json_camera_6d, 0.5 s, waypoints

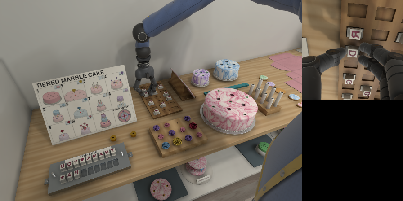R -31 -52 1123, 4 77 63, 92 -28 29, 27, tips 0 -26 177, 15 24 178, -15 24 179. Camera 1563, -3 -77 -64
{"arm": {"position": [-0.031, -0.052, 1.123], "rotation": [-0.398, -0.568, 0.721, 0.917, -0.280, 0.285], "gripper": 0.027, "thumb": [0.000, -0.026, 0.177], "index": [0.015, 0.024, 0.178], "middle": [-0.015, 0.024, 0.179]}}

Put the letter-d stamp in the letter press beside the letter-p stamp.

{"arm": {"position": [-0.032, -0.051, 1.124], "rotation": [-0.399, -0.568, 0.720, 0.916, -0.280, 0.286], "gripper": 0.014, "thumb": [0.000, -0.020, 0.177], "index": [0.015, 0.017, 0.178], "middle": [-0.015, 0.018, 0.179]}}
